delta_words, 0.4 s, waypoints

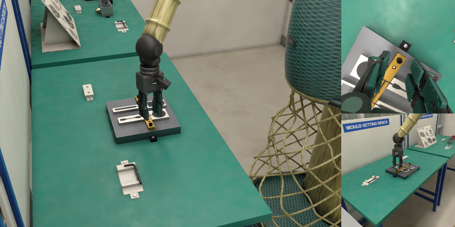R -69 755 1136, -1 100 -8, -84 -5 -54, 40. Camera 852, 0 56 83, 100 0 0

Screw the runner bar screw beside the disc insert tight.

R right 10 up 50 away 30 tipnear 20 tipleft 3 open 68
